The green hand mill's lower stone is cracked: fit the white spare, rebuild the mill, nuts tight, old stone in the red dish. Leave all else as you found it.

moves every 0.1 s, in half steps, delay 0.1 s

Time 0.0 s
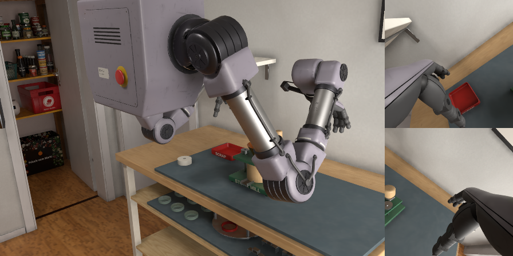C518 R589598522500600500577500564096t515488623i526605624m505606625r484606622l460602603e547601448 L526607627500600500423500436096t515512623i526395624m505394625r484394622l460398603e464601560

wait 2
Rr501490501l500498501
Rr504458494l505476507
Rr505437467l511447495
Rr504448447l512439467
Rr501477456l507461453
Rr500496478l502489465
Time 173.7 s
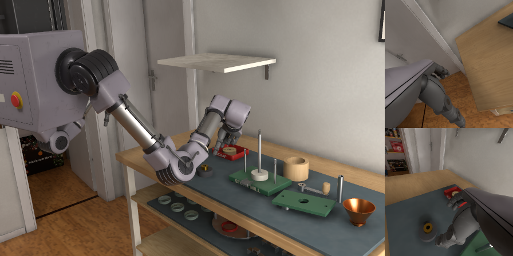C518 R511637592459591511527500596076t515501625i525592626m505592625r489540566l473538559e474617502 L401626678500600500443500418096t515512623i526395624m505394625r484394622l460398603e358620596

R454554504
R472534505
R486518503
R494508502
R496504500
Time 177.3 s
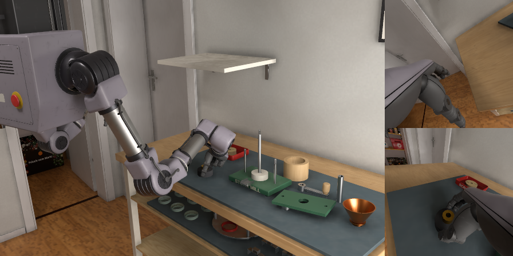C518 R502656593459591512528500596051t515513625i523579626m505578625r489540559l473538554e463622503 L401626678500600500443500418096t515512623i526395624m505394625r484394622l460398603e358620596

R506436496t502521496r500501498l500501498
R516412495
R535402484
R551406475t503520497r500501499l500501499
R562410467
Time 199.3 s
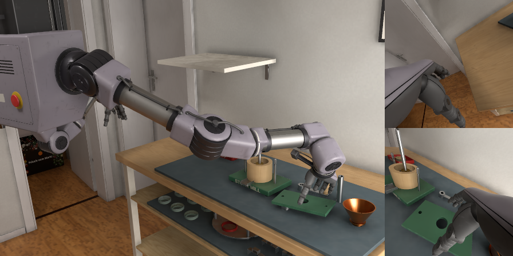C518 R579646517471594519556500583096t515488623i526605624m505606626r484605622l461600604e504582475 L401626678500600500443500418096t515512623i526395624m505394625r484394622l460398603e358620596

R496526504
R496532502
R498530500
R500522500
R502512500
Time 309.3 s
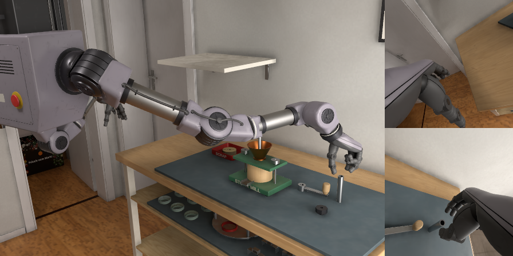C518 R609632528500600500596500529039t515518624i523572625m505571625r489540566l473538559e507584502 L401626678500600500443500418096t515512623i526395624m505394625r484394622l460398603e358620596

R500510500t500501500i500501500m500501500
R498520500t500502500
R498526502i500501500
R500528502500502500500
R500522502
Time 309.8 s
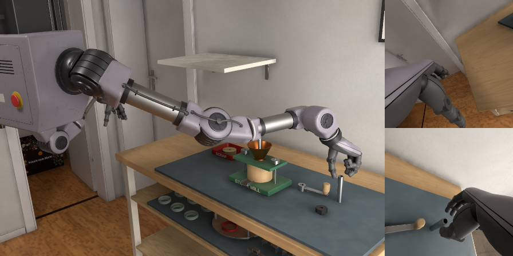C518 R609637528500600500596500528036t515521624i523573625m505572625r489540567l473538559e507584504 L401626678500600500443500418096t515512623i526395624m505394625r484394622l460398603e358620596

R500514500
R500506500
R500504500
hold
hold
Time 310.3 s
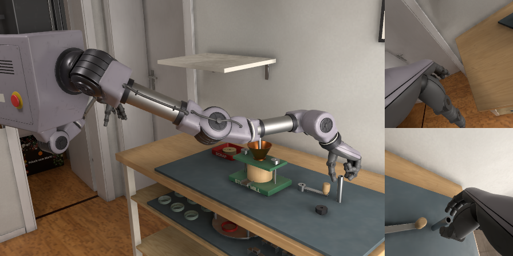C518 R609639528500600500596500528036t515522624i523572625m505572625r489540567l473538559e507584505 L401626678500600500443500418096t515512623i526395624m505394625r484394622l460398603e358620596

hold
Rt500502500i500498500m500499500
Rt500505500i499494500m500495500
Rt500508500i499491500m500492500
Rt500510500i499490500m500490500
Rt500509500i499494500
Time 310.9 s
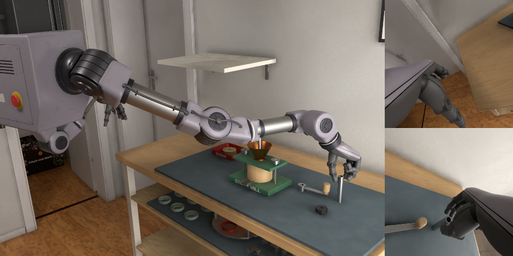C518 R609639528500600500596500528021t515529624i522564626m505565625r489540567l473538559e506584505 L401626678500600500443500418096t515512623i526395624m505394625r484394622l460398603e358620596

Rt500503500i499494500m500495500
Rt500503500i500497500m500496500
Rt500503499i500497499m500499499r500500499
Rt501510497i500496498m500497498r500500497l500500498
Rt501512496i500495498m500497498
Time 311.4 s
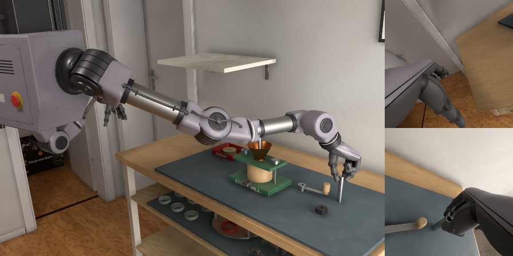C518 R609639528500600500596500528012t515533624i522560625m505560625r489540565l473538559e506584505 L401626678500600500443500418096t515512623i526395624m505394625r484394622l460398603e358620596

Rm500496498r500500497l500500497
Rt501511496i499493498m500494498r500500497
R498498500i499492498r500500497l500500498
R498486500r500500497l500500498
R498470500t501512497r500500497l500500498
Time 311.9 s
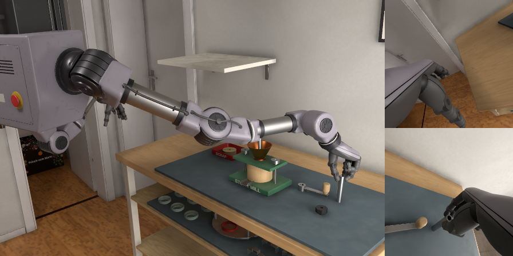C518 R609638528500600500596500528010t515534624i522559626m505559625r489540561l473538555e506585504 L401626678500600500443500418096t515512623i526395624m505394625r484394622l460398603e358620596

R494444506t501513496l500501498
R485430511500498500500r500501497l500501498
R473434517500490500500
R465446524500482502500l500501498
R450448533500476502500r500501499
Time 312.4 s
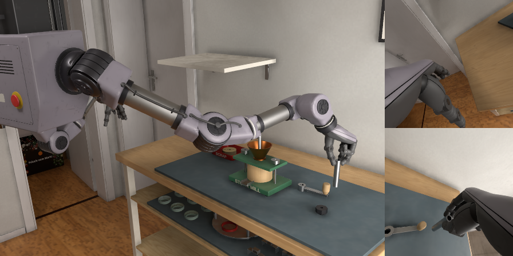C518 R605625531501600499595500532010t515534624i522559626m505559625r488541557l473539553e506586497 L401626678500600500443500418096t515512623i526395624m505394625r484394622l460398603e358620596

R436440545502474500500
R427440550502472500500
R423436552500470502500
R427436550500470502500
R427436550502472502500
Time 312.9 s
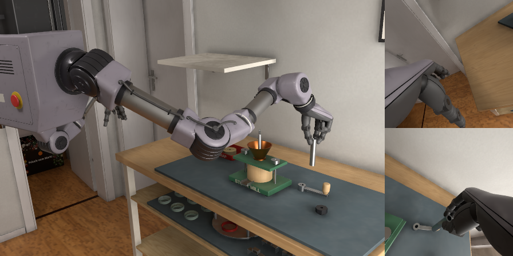C518 R586608544501600499583500556010t515534624i522559626m505559625r488542556l472540551e504586483 L401626678500600500443500418096t515512623i526395624m505394625r484394622l460398603e358620596

R425434552502472502500
R425436552500470502500
R427434552500470502500
R425434552502470502500
R425434552502472502500
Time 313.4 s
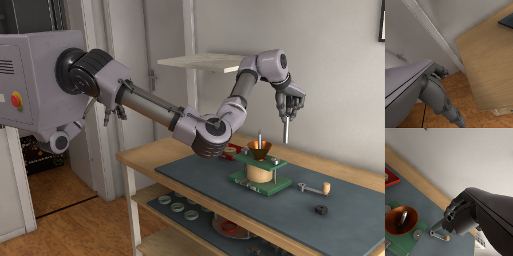C518 R568593555501600499568500573010t515534624i522559626m505559625r488542556l472540551e505584482 L401626678500600500443500418096t515512623i526395624m505394625r484394622l460398603e358620596

R431438550500472502500
R442448543500474502500
R454466534502476502500
R467494522
R477518517
